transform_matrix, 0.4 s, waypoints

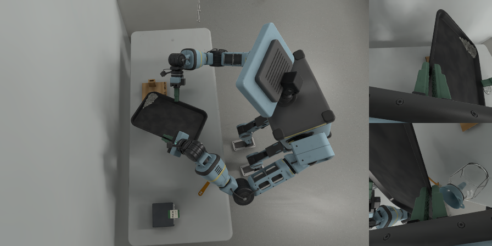R 544 -232 232, 23 79 -57, -34 -49 -80, 7. L 655 -5 318, 53 -62 -58, -61 -76 25, 8. Base. Camera 649 393 1562, -8 -34 -94, -97 25 -1
right matrix: 0.914 -0.336 0.225 0.544 -0.374 -0.489 0.788 -0.232 -0.155 -0.805 -0.573 0.232; gripper: 0.007
left matrix: 0.591 -0.605 0.534 0.655 -0.217 -0.756 -0.617 -0.005 0.777 0.249 -0.578 0.318; gripper: 0.008
base: 0.000 0.000 0.000

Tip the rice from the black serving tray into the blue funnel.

right matrix: 0.917 -0.317 0.243 0.562 -0.387 -0.556 0.735 -0.240 -0.098 -0.768 -0.633 0.228; gripper: 0.000
left matrix: 0.571 -0.616 0.543 0.673 -0.147 -0.727 -0.670 -0.009 0.807 0.303 -0.506 0.296; gripper: 0.000
